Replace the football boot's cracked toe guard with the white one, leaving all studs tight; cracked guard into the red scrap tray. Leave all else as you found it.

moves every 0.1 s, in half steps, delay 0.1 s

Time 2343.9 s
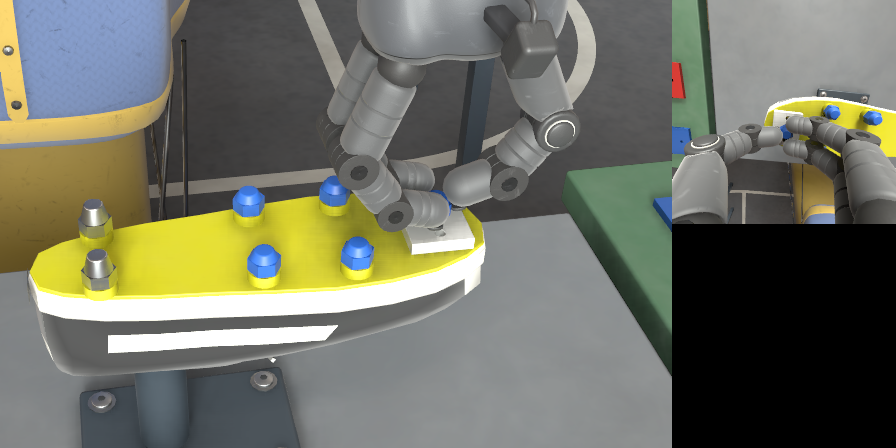C538 R521596381500600500400500493002t500487659i515511661m485510661e413481376

R499502502500606500500
R499502502500604500500
R499502502500604500500
R499502502500604500500
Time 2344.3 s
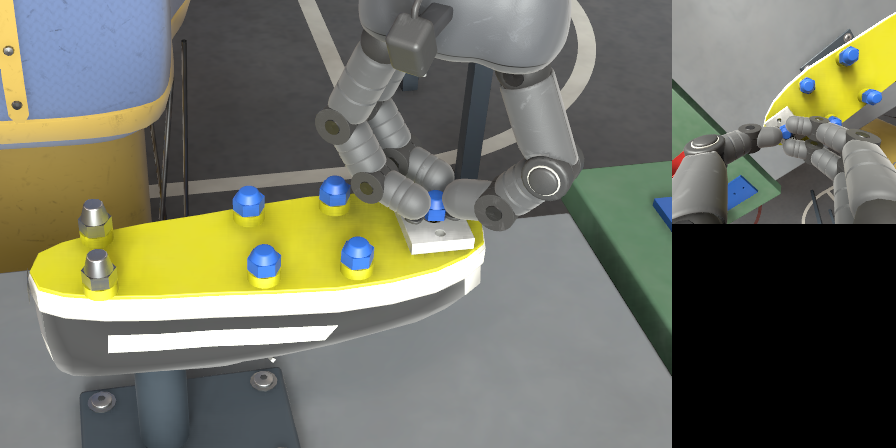C538 R520596381500600499418501557002t500486659i515511661m485510661e413486372

R498502503500604500500e501538476
R498502503500604500500
R498502503500602500500
R498502503501600498500e501532480
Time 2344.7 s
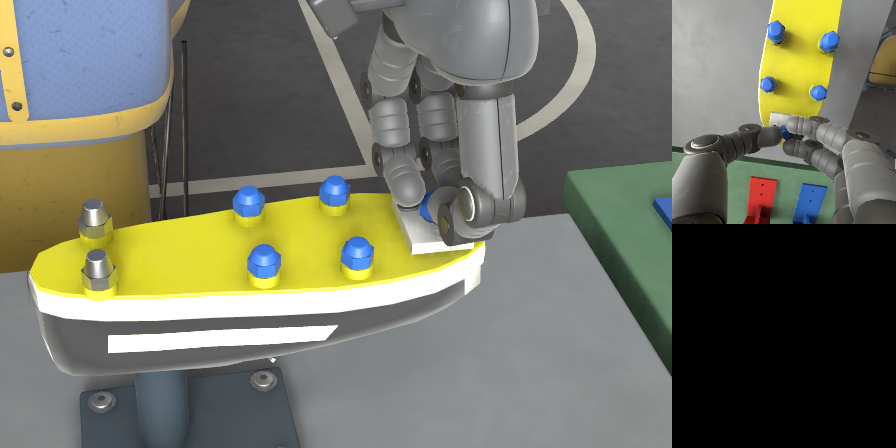C538 R520596380500600499488501599002t500486659i515511661m485510661e413495366

R498502503501596498500e497502498
R496502505500592500500e499496502
R498502506500590500500
R498502506502588501500e501510493
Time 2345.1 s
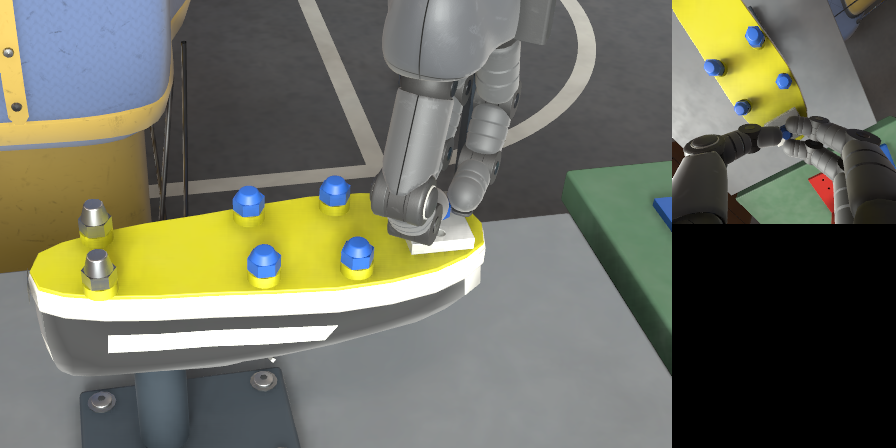C538 R520596380500600499554501584002t500486659i515511661m485509661e413497365

R498502506502588501500e500494503
R498502506500588500500
R498502506500588500500e497516490
R498502506500588500500e499498502
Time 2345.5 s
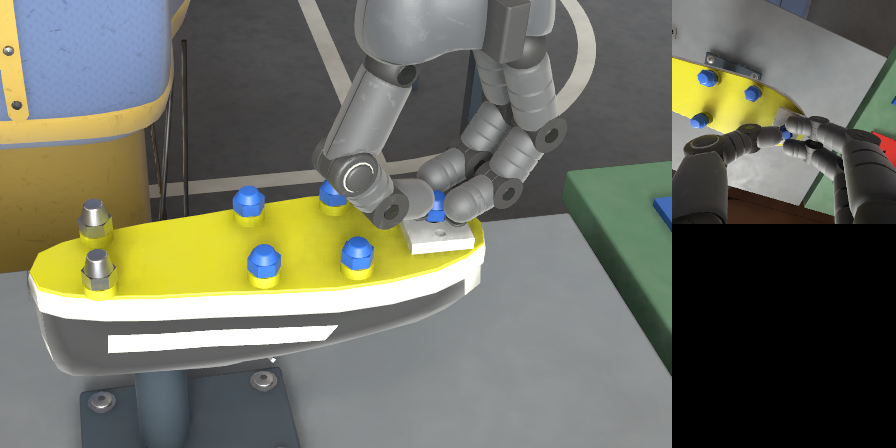C538 R519596381500600499590500543002t500486659i515511661m485509661e413496365

R499502507500592500500e500496503
R501502506500596500500
R501502506500588500500e500502500
R501504506500574500500i500495497m500496497e498464522
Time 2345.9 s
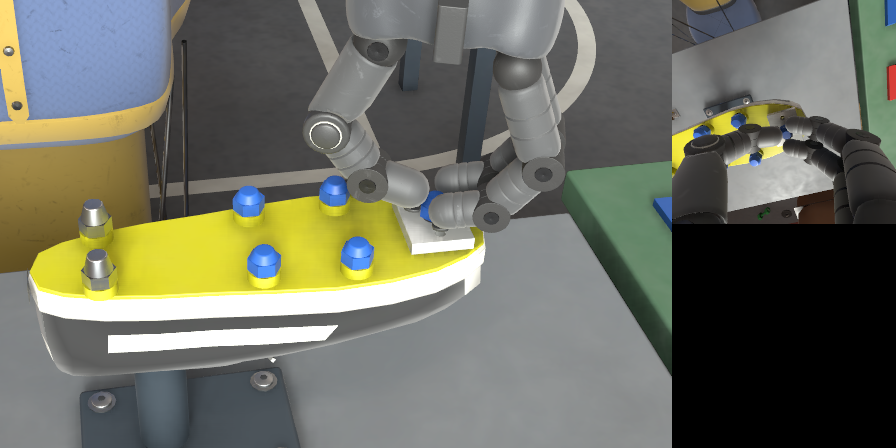C538 R519596381500600500597500477002t500486659i515511661m485510661e413497364

R501502506500550500500t500503498i500497498m500498498e496454527
R499502504500526500500t500498499i500503499m500504499e498470519
R500502503500510500500t500492500i500508499m500509499
Rt500491501i500509500m500510500
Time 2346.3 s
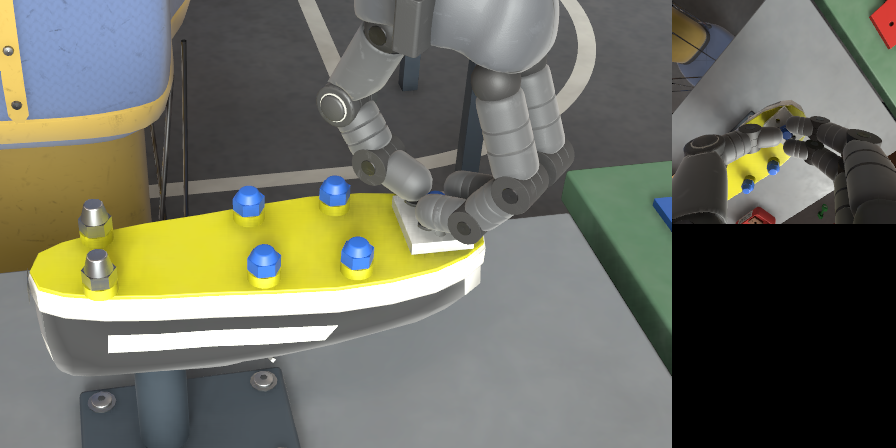C538 R519596381500600500581500442003t500486657i515512660m485511659e412489369

Rm500510501
R500498503m500504501
hold
hold
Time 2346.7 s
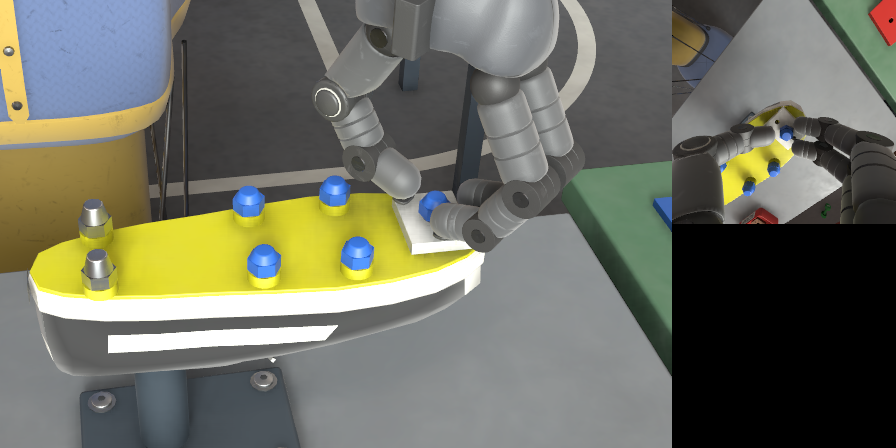C538 R519596382500600500581500441020t500478659i515521660m485521660e412489369

hold
R500498503500470500500e499472520
R502498501500440500500
R502496501498418499500e500464528
R500500500500406500500
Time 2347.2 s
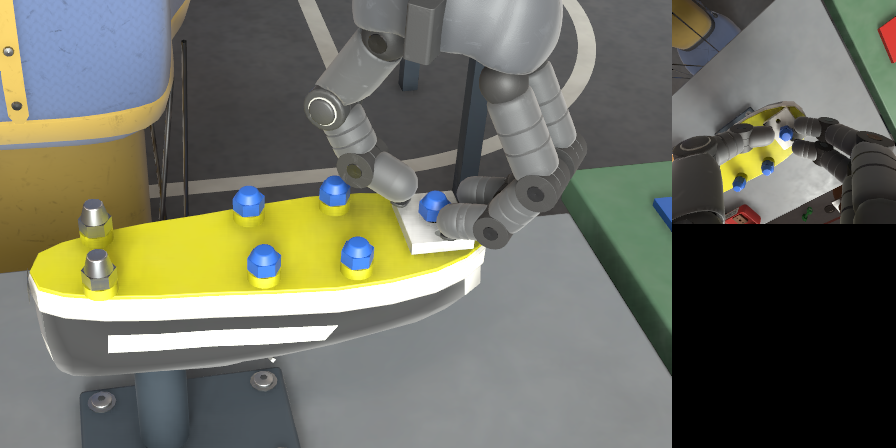C538 R520596382500600500594500466021t500478659i515521660m485521660e413483374

R500498500500398500500e501466531
R500498500500398500500
R500496503500396500500e502464532
R500496503500394500500
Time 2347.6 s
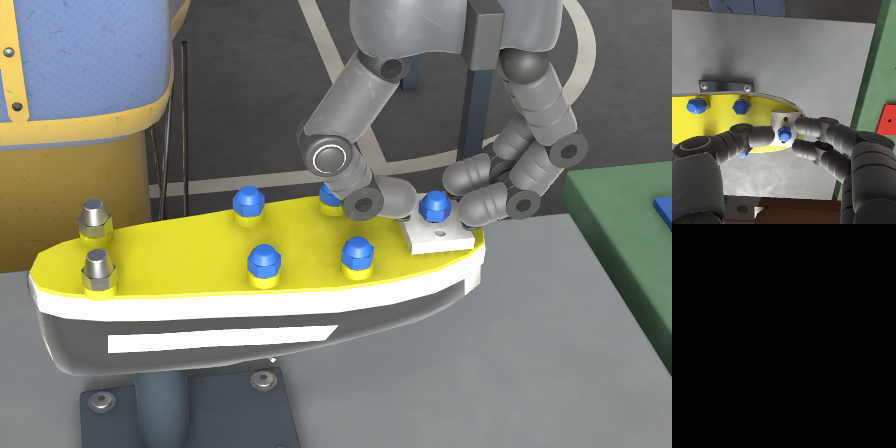C538 R519596381500600500595500530021t500478659i515521660m485521660e413477379

R500498500500394500500e506466538
R500500500500394500500
R502498501500392500500e508466542
R502496501500392500500
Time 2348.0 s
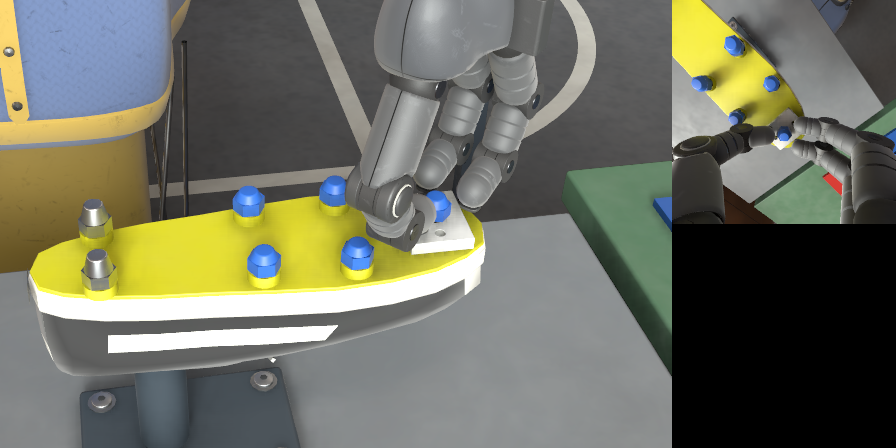C538 R520596381500600500547500588021t500478659i515521660m485521660e414470388

R500498503500396500500e511468544
R500498503500402500500
R500496503500410500500e506484525
R500498503501416498500e498504496
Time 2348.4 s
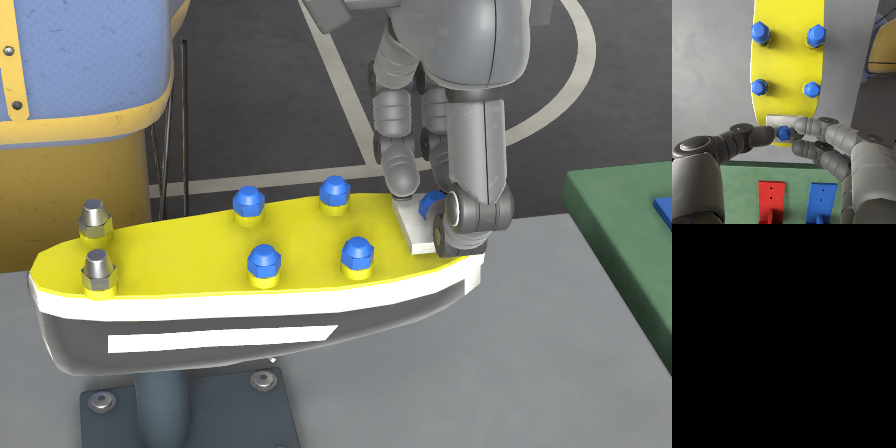C538 R520596381500600500472500596021t500478659i515521660m485521660e416462398

R500500500501416498500e499504494
R500498500500416500500e501506493
R500496503500416500500e501504493
R501498506500416500500e501506493
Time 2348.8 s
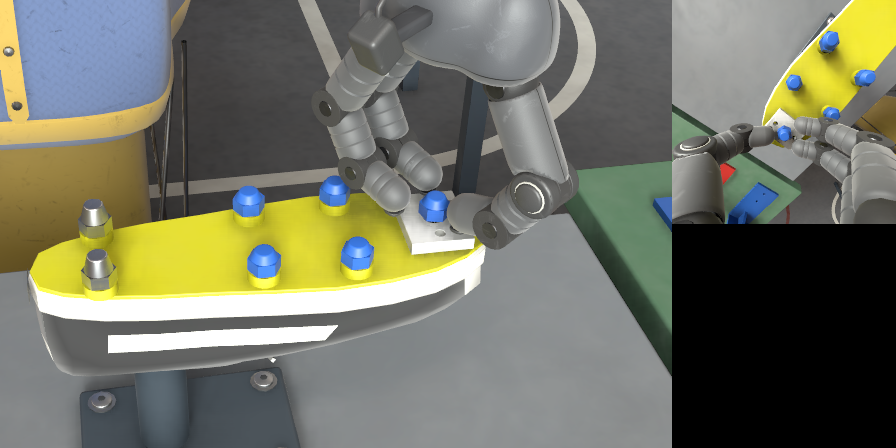C538 R520596381500600500421500562021t500478659i515521660m485521660e416462398

R500498503498418499500e501502498
R500498503500416500500e501502498
R500496503500416500500e503502500
R500498503500416500500e501502498
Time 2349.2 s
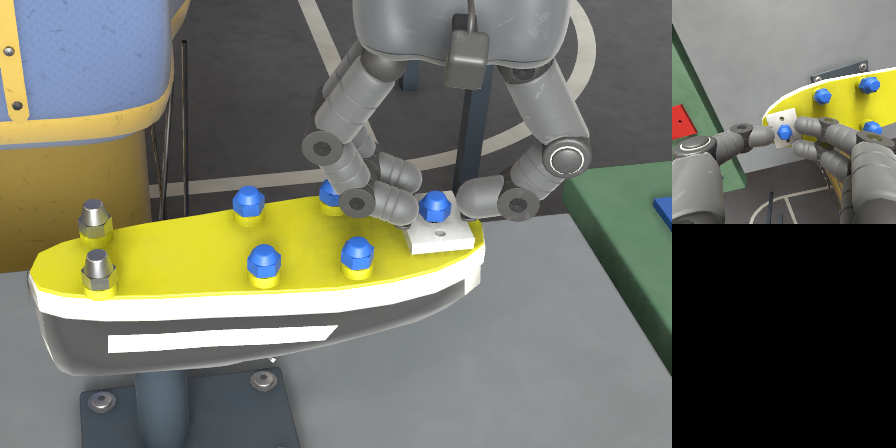C538 R520596381500600500400500505021t500478659i515521660m485521660e416462398

R499498504500418500500e499508489
R499498504500418500500e501504496
R499498502500416500500e501504496
R500496503500416500500e503500502
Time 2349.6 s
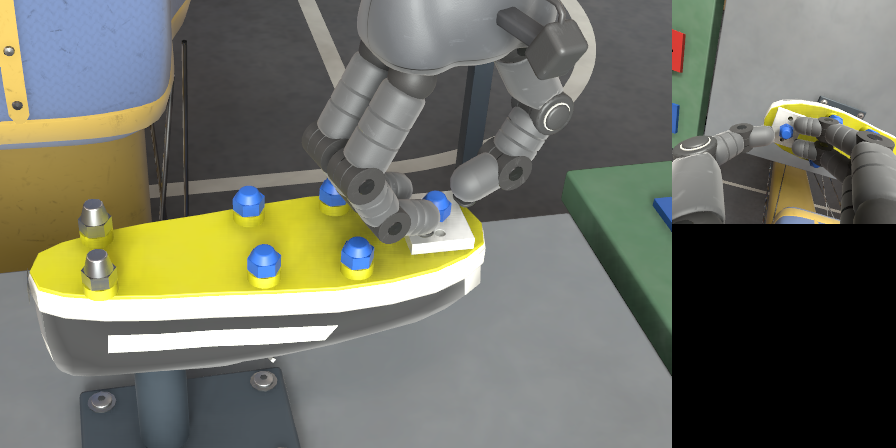C538 R520596382500600500420500440021t500478659i515521660m485521660e416462398

R500498503500416500500e501504496
R499498504500418500500e502500501
R499498504500424500500e500502497
R499496504498434499500t500506500i500496500m500495500e499504494
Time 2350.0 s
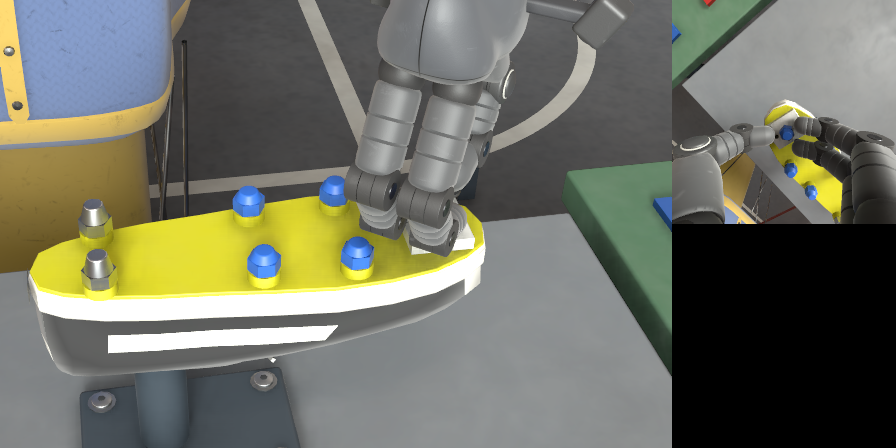C538 R520596382500600500469500405021t500478659i515521660m485521660e416462398

R498498503500458500500t500507500i500495500
R499498502500480500500i500495500m500495500
Rt500504500i500495500m500495500
Rt500503500i500495500m500495500
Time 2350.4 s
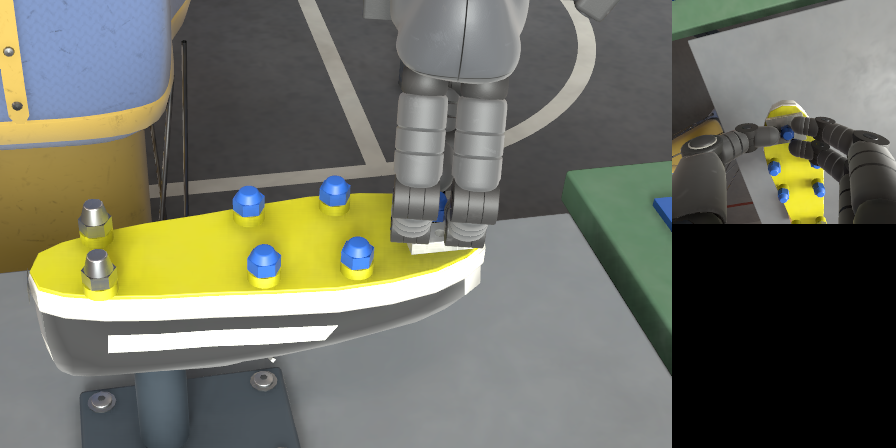C538 R520596382500600500495500400010t500484659i515517660m485516660e416462398

Rt500503500i500495500m500495500
Rt500503500i500495500m500494500
R500498503500504500500t500499500i500495500m500494499
R500500503500528500500t500500499i500499499m500498498
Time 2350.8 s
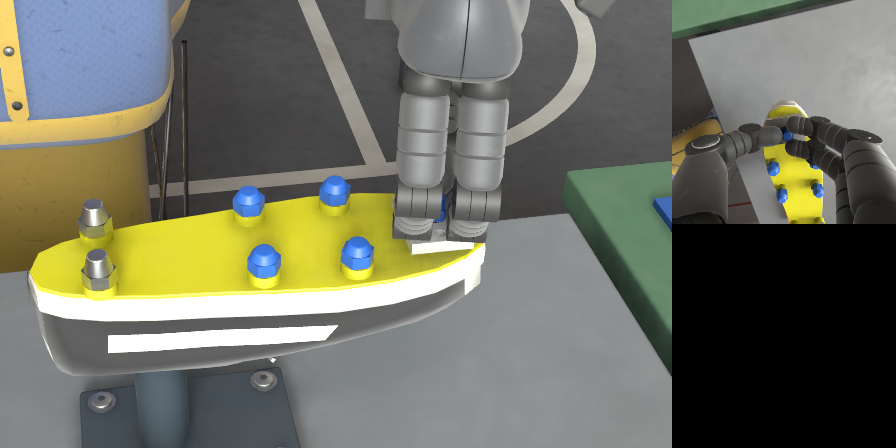C538 R520596382500600500495500400003t500486659i515512660m485512661e416462398

R502500504500558500500t500503497i500498498m500497497
R502500504500584500500t500505497i500498498m500496497
R502498504500600500500i500497498m500495497
R502498501500608500500t500504498i500496498m500494497
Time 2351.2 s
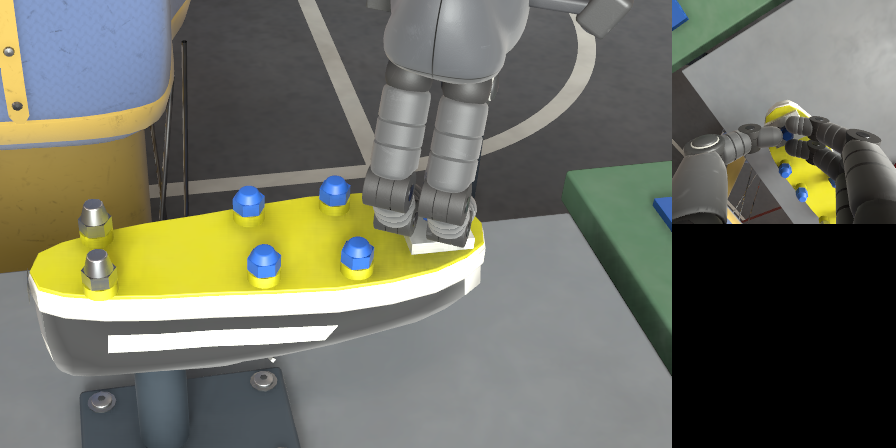C538 R520596382500600500460500409003t500487658i515511660m485512661e415465393

R500498503500608500500
R500498503500608500500
R500498503500606500500
R500498503500606500500e500538464
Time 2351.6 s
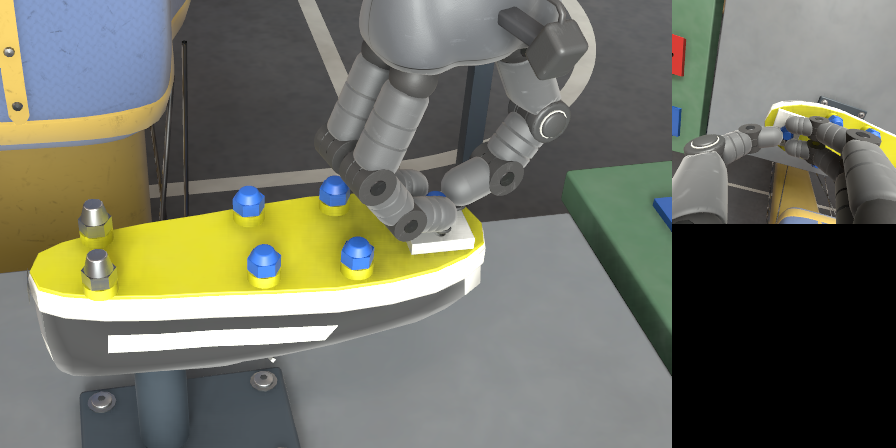C538 R521596381501600500404500473002t500487658i515511660m485512661e413476381

R500498503500608500500
R498498503500608500500
R498498503500606500500
R499498504500604500500
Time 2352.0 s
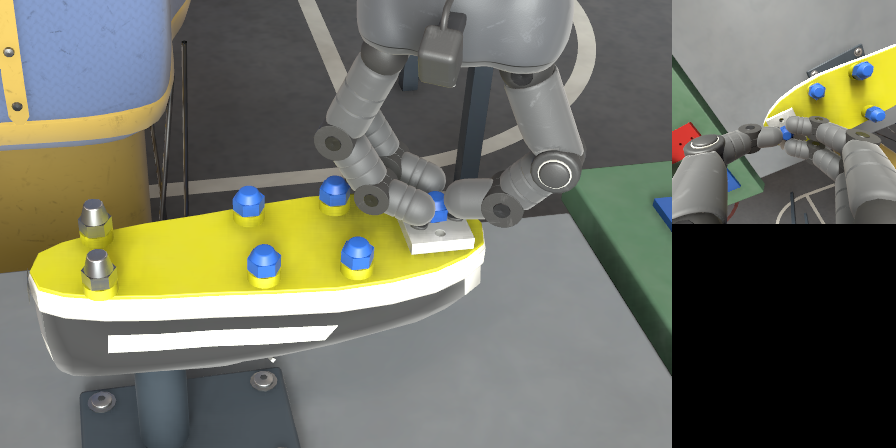C538 R520596381501600500413501549002t500486658i515510660m485511661e412484374

R499498504502604501500e506536474
R499500504502604501500
R499498504500602500500
R499498504500602500500
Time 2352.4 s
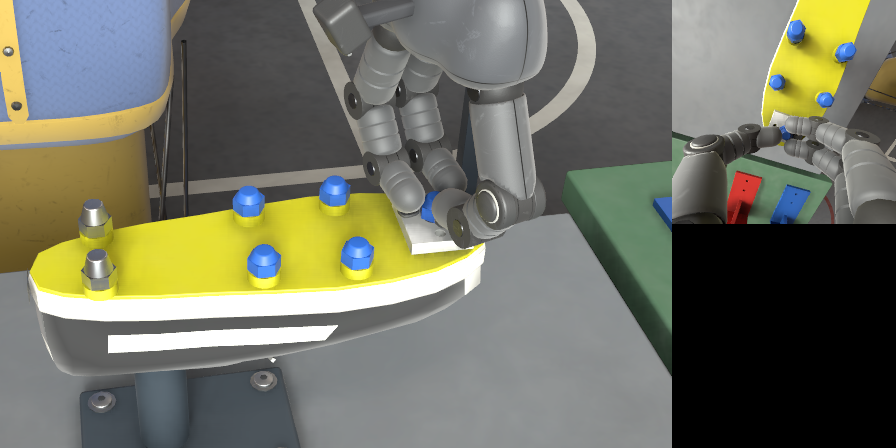C538 R520596380500600500470500595002t500486658i515510660m485511661e412491368

R499498504500602500500e503534480
R499500504500602500500
R498500506500600500500e503524487
R498500506500596500500e502498501
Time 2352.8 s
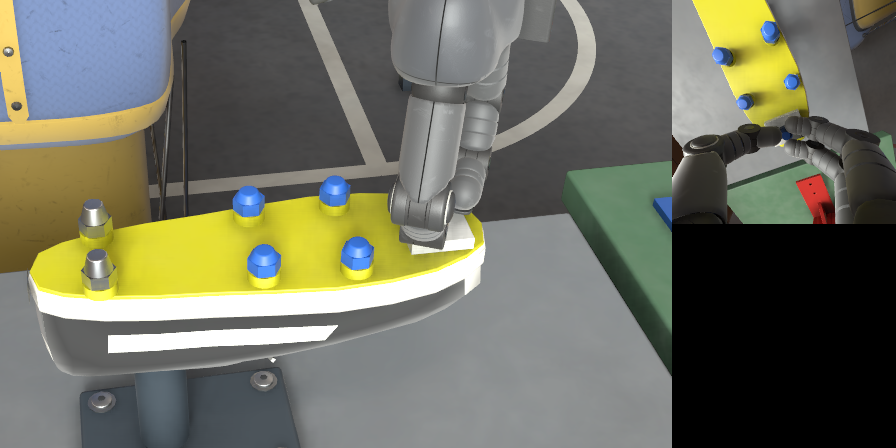C538 R520596380501600500543500590002t500486658i515510660m485511661e412497364

R498500506500590500500e502496504
R499498507500588500500
R499498507502588501500e502500501
R499500507502588501500e502492504
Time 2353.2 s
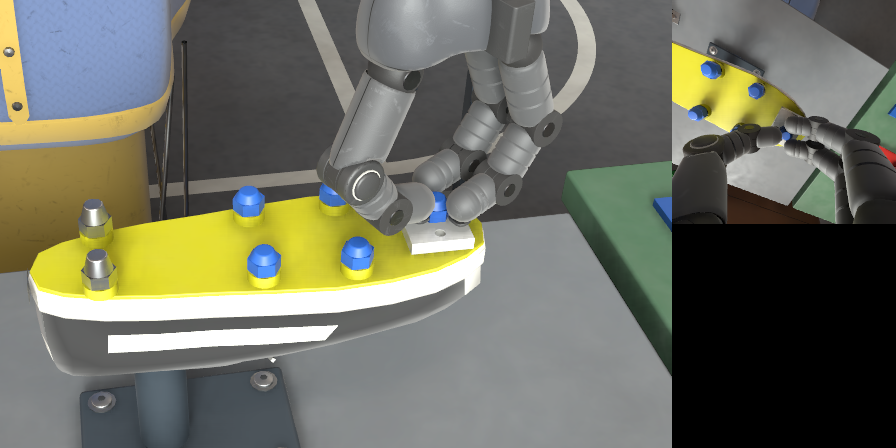C538 R519596381500600499585500552002t500486658i515510660m485511661e412497365

R499500507500586500500
R501500506500586500500e498508496
R501500506500586500500e498492506
R501500506500580500500e499472517
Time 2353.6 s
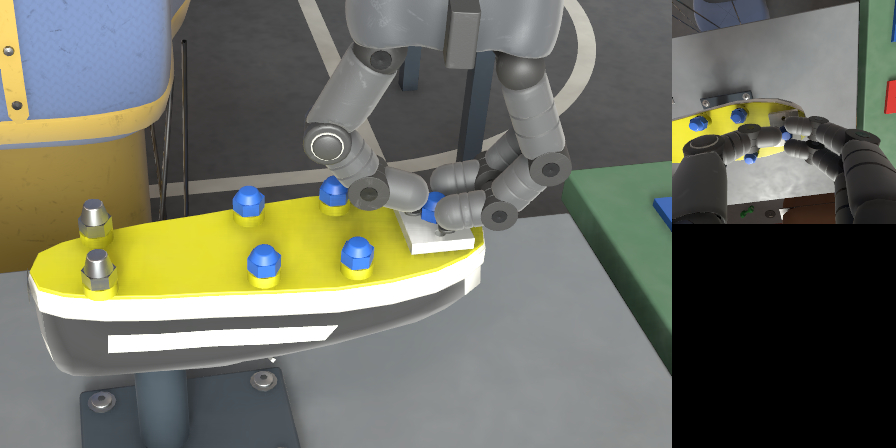C538 R519596381500600500600500491002t500486658i515510660m485511661e413496365

R501500506500570500500t500504499m500496498e497456526
R501500506500548500500t500502499i500499499m500498499e499458527
R501500506498524499500t500499500i500501500m500501500e498474519
Rt500498500i500502500m500502500
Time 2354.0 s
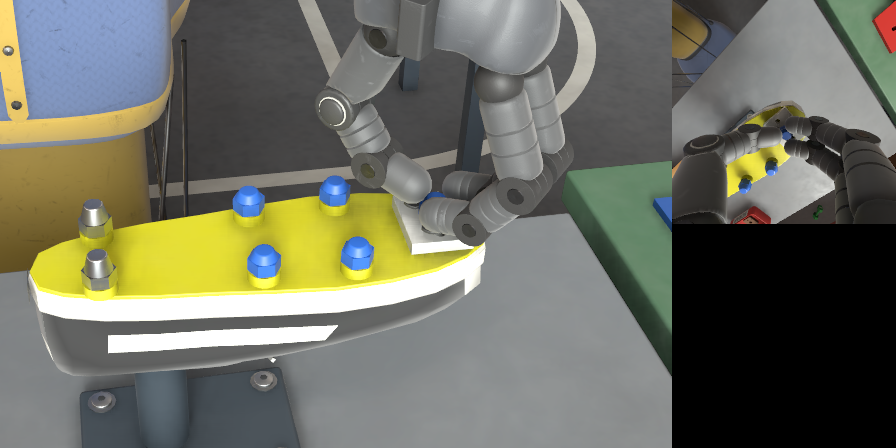C538 R519596381500600500582500442003t500486658i515511660m485512661e412487371

R500500503500500500500t500496500i500503500m500503500
Rt500495500i500505500m500504500
R500498503t500493500i500508500m500509500
Rt500495500i500507500m500507499
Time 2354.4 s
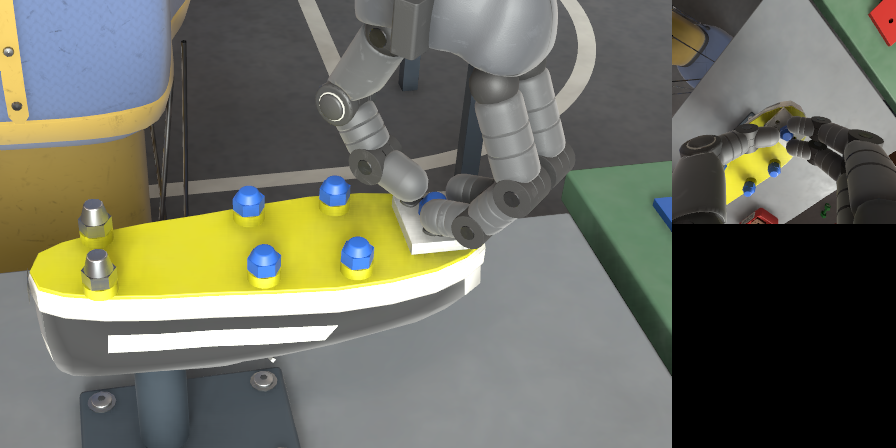C538 R519597382500600500581500441009t500483658i515513660m485514661e412487371

hold
Rm500501500
hold
R502498501500498500500
R500498500500478500500
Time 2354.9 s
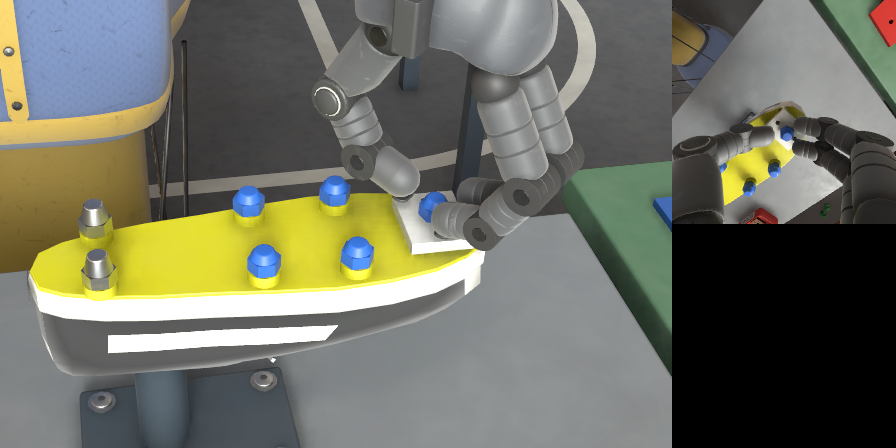C538 R519596382500600500581500442021t500478658i515520660m485521660e412487371

R500498500500448500500e500482513
R500498500500422500500
R500498500500406500500e502468527
R502498501500400500500
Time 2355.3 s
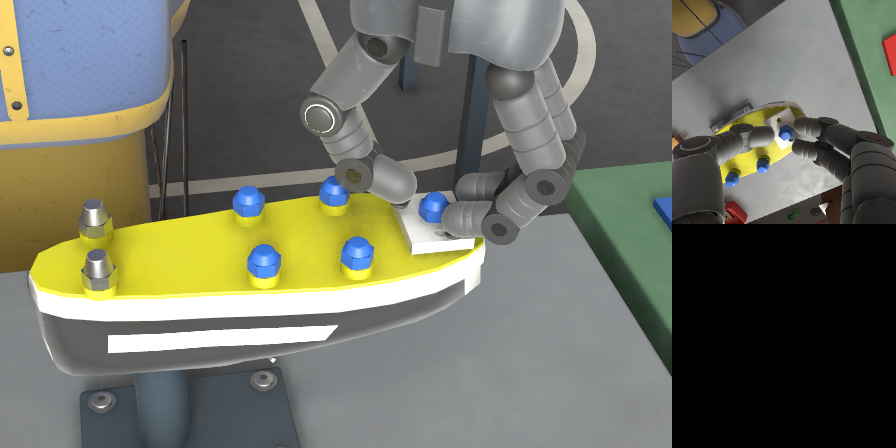C538 R519596381500600500598500480021t500478658i515520660m485521660e412481375

R502498501500398500500e504466531
R502498501500398500500
R500498500500396500500e503466535
R500498500500394500500
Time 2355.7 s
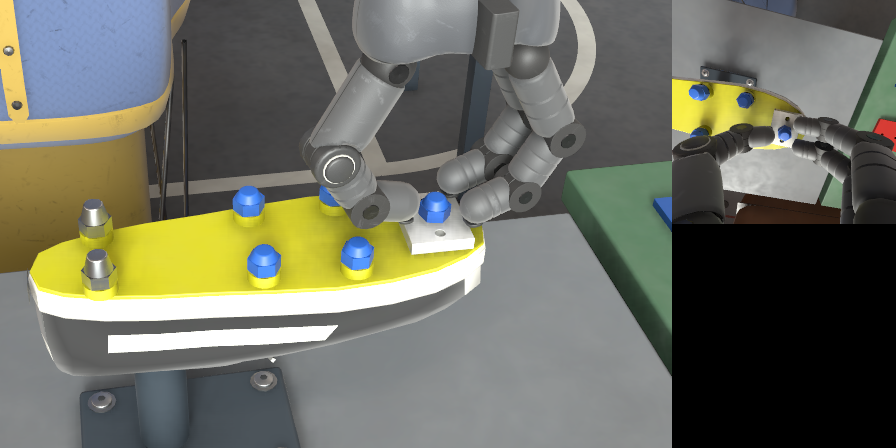C538 R520596381500600500590500544021t500478658i515520660m485521660e413476381

R500496500500394500500e506466541
R500496503500392500500
R500498503500392500500e509466543
R500500503500392500500
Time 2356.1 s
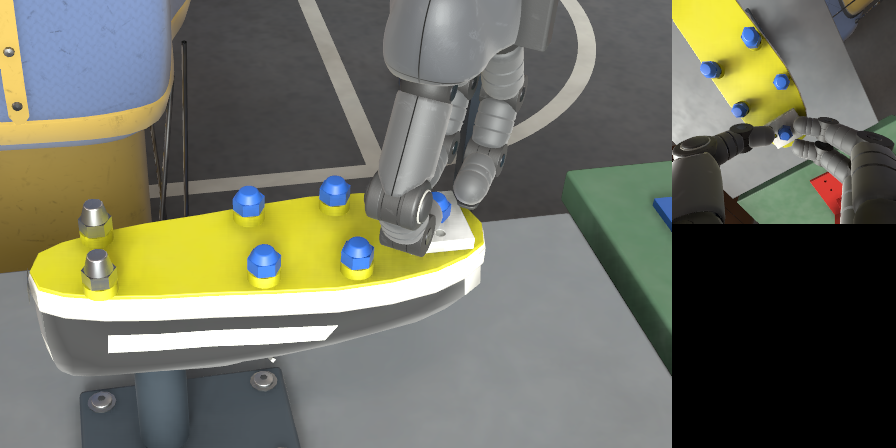C538 R520596381500600500522500597021t500478658i515520660m485521660e415466392

R502498501500398500500
R502498501501408498500e503490515
R500498503501414498500e501496506
R499498502500418500500e499504494
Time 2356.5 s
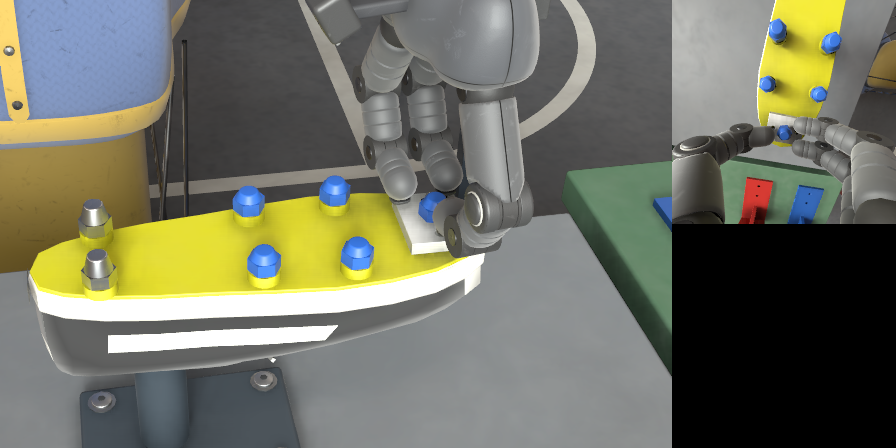C538 R520596381500600500452500588021t500478658i515520660m485521660e416462398

R500496503500418500500e501506493
R500498503500416500500e501506493
R500498503500416500500e501502498
R500498503500416500500e501502498
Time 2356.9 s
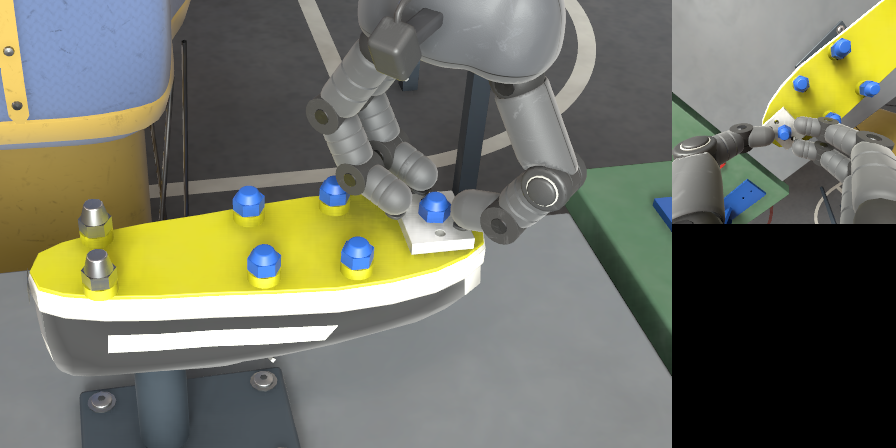C538 R520596381500600500410500544021t500478658i515520660m485521660e416463397

R500498503498416499500e503502500
R500498503498416499500e501502498
R500498503500416500500e503502500
R500498503500416500500e501502498
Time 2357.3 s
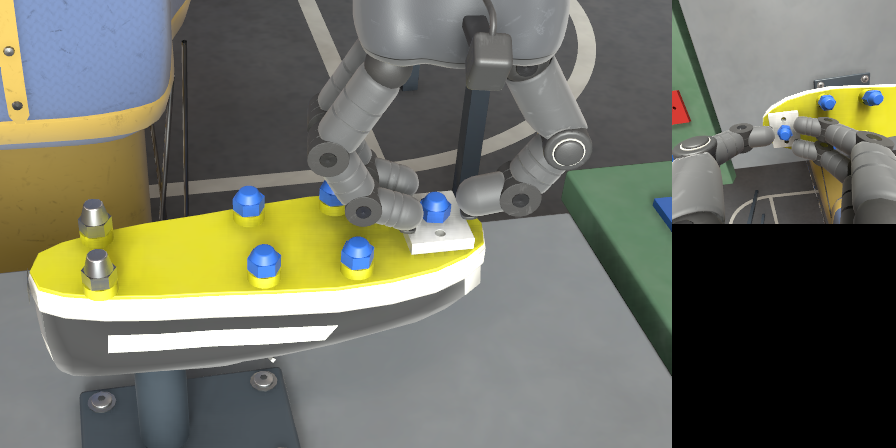C538 R520596381500600499400500491021t500478658i515520660m485521660e416462398

R499498504500416500500e499508489
R499498504500416500500e501504496
R499498502500416500500e501504496
R499496504500416500500e503500502
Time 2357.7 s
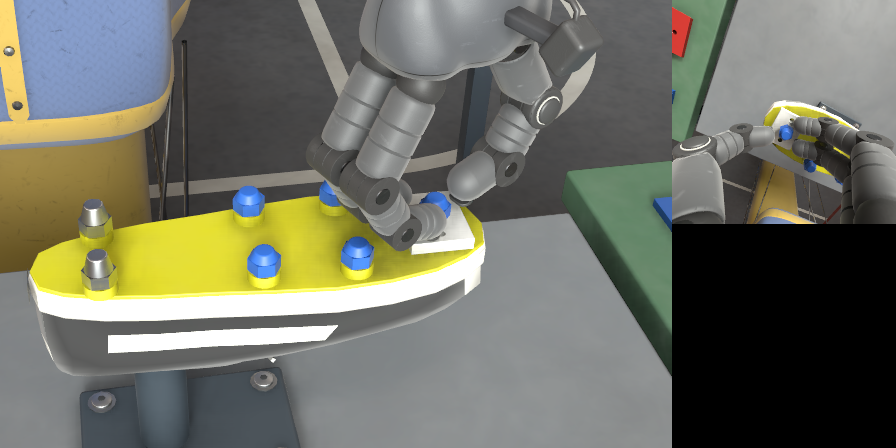C538 R520597381500600500429500429021t500478658i515520660m485521660e416462398

R499498504500418500500e503500502
R499498504500422500500e503500500
R499498504500430500500t500503501i500497500m500497500e502502497
R499498502500454500500t500506501i500495500m500495500
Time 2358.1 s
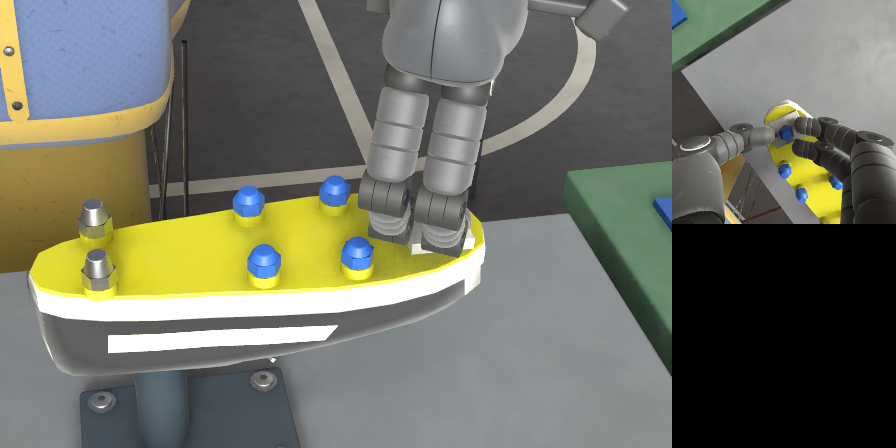C538 R520596382500600500481500402021t500478658i515520660m485521660e416462398

R499498502500478500500t500505500i500495500m500495500e501504498
R500498503500492500500t500504500i500495500m500495500
R500498503t500503500i500495500m500495500
Rt500503500i500495500m500495500
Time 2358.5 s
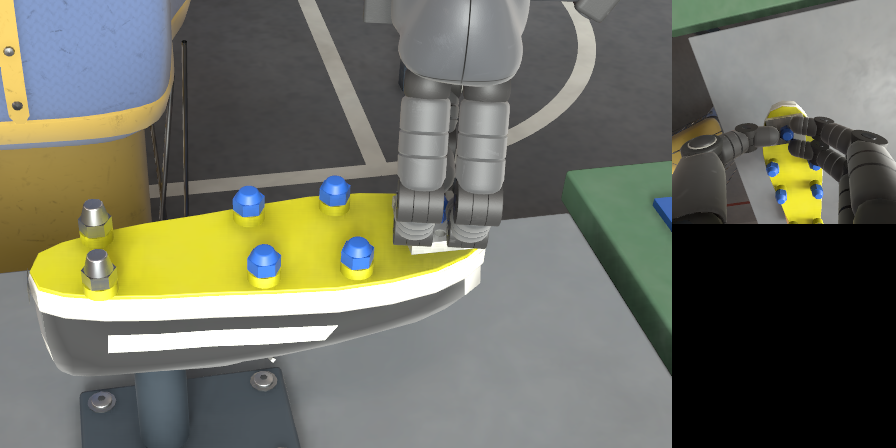C538 R520596382500600500497500400010t500483659i515515660m485516660e416462398

Rt500504500i500495500m500495500
R499498502500502500500t500504500i500495500m500494500
R500498503500524500500t500500499i500499499m500499499
R500500503500552500500t500502498i500498498m500498498
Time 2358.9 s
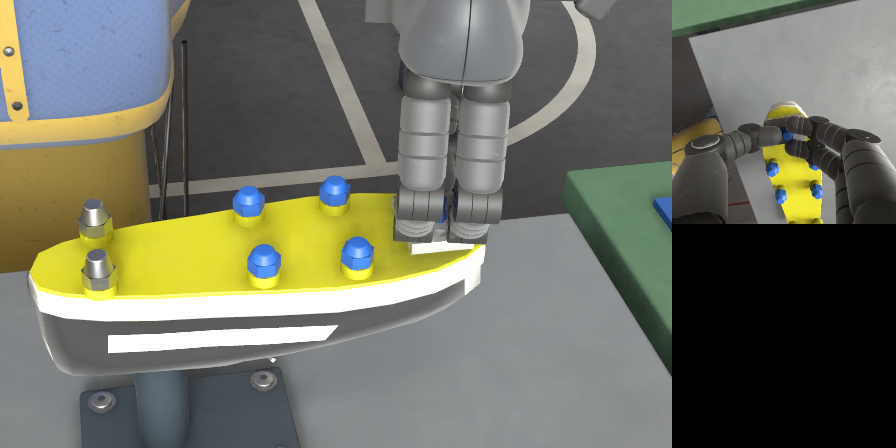C538 R520596382500600500496500400003t500486660i515511661m485512661e416462398

R502500501500578500500t500503496i500497497m500496496
R502498501500596500500t500504497
R502498501500606500500t500505497i500496498m500495497
R502498501500606500500t500504498
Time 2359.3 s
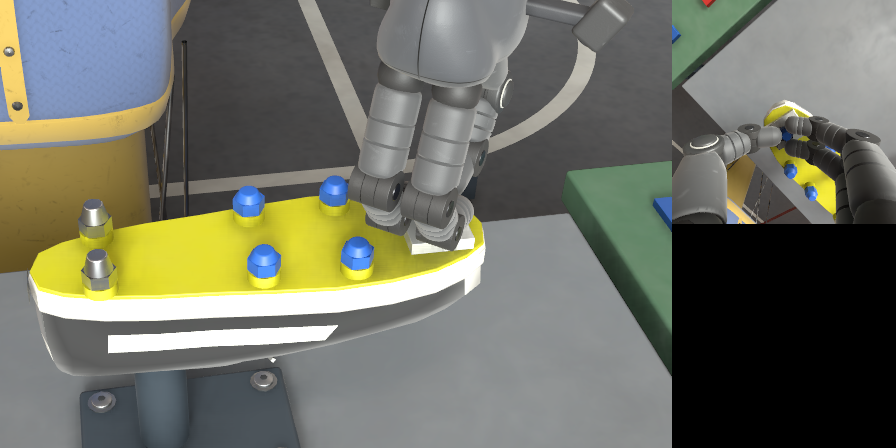C538 R520596382500600500447500415003t500486658i515510660m485512660e415467391

R502498501499608502500
R502498501499608502500
R502498501500606500500
R499498502500604500500e497536465
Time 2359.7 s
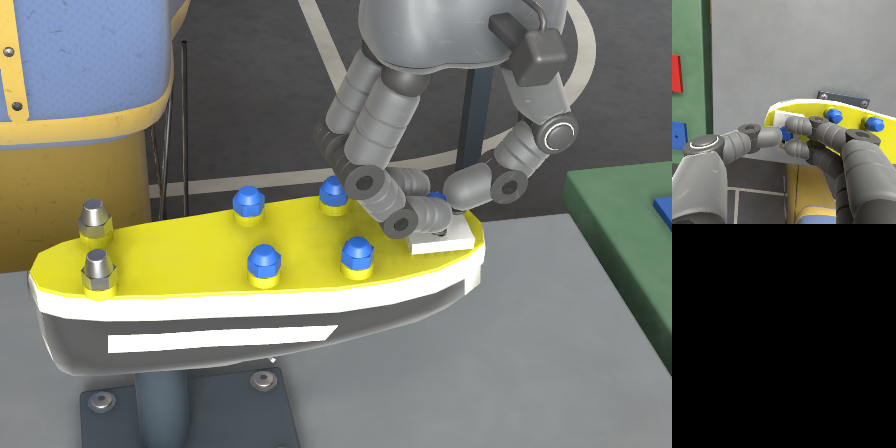C538 R521596381500600500401500488003t500486658i515510660m485512660e413478379

R499498502500604500500
R499498502500602500500
R499498502500602500500
R499498502500602500500
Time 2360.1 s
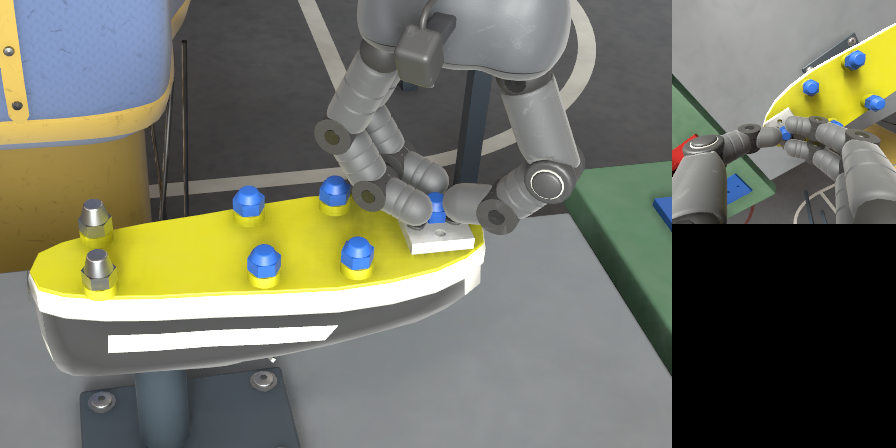C538 R520596381501600500420500560003t500486658i515510660m485512660e413485372

R499498502500604500500e503534477
R499498502500604500500
R499498504500602500500
R499498504500602500500
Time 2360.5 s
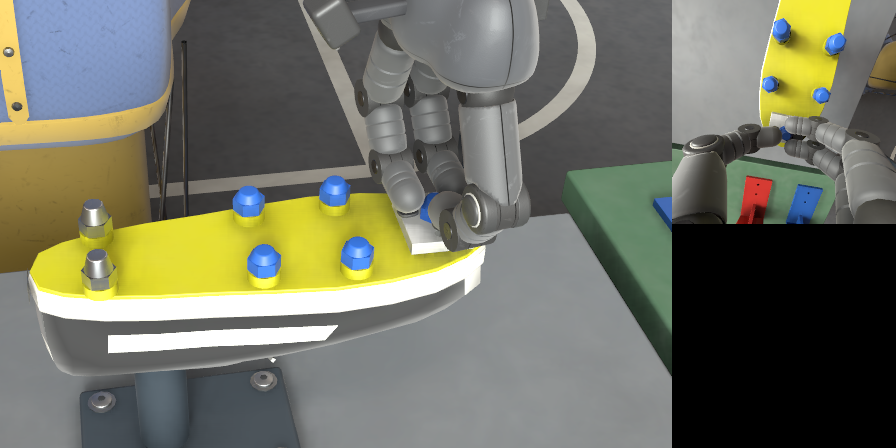C538 R520597380500600500483500598003t500486658i515510660m485512660e412492367

R499498504500602500500
R499498504500600500500e504526485
R499498504500596500500e502498501
R499498504500590500500e501492506
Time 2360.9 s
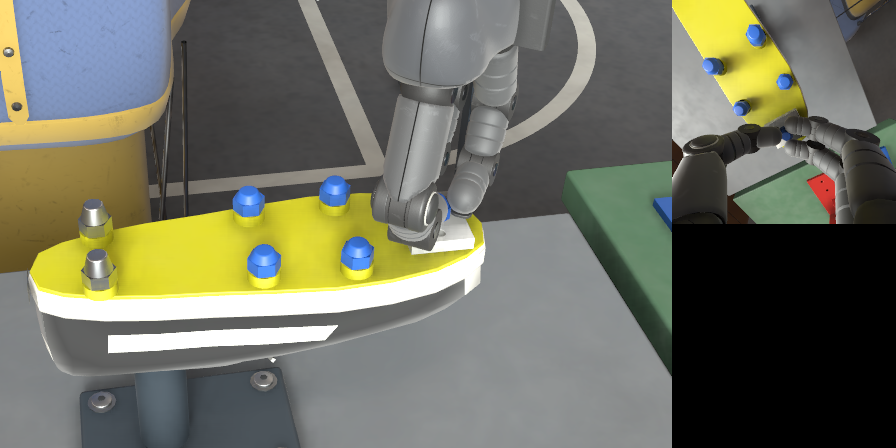C538 R519597380500600500554500584003t500486658i515510660m485511660e413496365

R499498504500588500500
R499498504500588500500e501512493
R499498504500586500500e499492504
R499498504500586500500
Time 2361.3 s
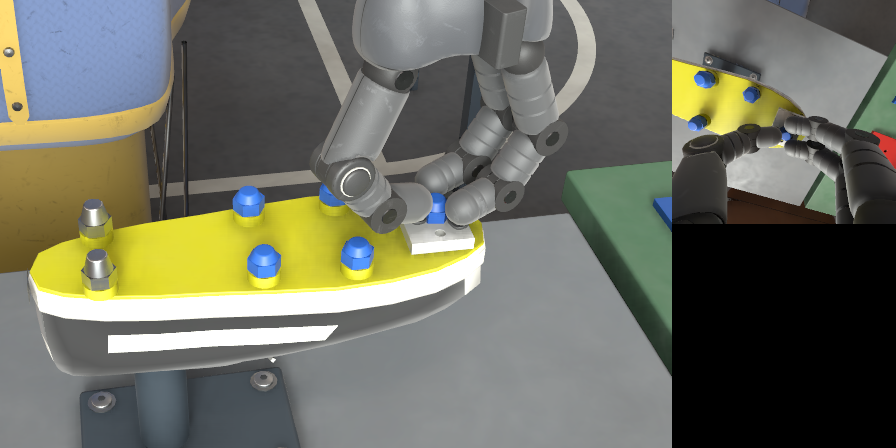C538 R519597381500600500591500542003t500486658i515510660m485511660e413497364

R501498506500588500500e502516491
R501498506501588498500e499496502
R501498506500582500500e498472516
R502498504500574500500e499452530
